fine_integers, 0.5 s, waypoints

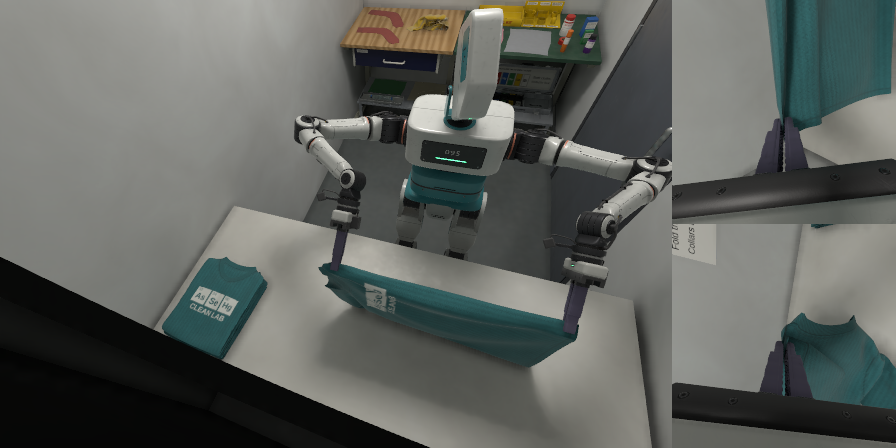R 620 -259 339, 80 -1 -61, -61 0 -80, 4. L 624 356 337, 80 -1 -60, -60 1 -80, 4. Base. Camera 1039 -7 1218, -52 -28 -81, -33 94 -11
62040,-25903,33854,-16643,16772,-8318,448,62380,35598,33695,-16545,16761,-8366,439,0,0,0

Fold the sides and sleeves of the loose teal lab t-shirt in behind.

67030,-25854,29098,-16811,16941,-8149,170,67354,35624,29033,-16769,16891,-8192,152,3,3,0
